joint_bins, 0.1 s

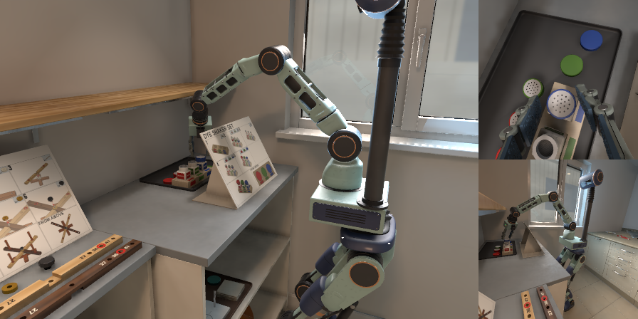R joints -5 38 -11 85 -29 43 74, 665 -145 119, 27 -44 -86, -85 -53 0, 55. Torso joints 340. Base. Camera -112 1197 534, 38 -88 -28, -92 -40 1

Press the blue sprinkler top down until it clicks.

130 128 128 130 124 117 122 115 128 128 128 128
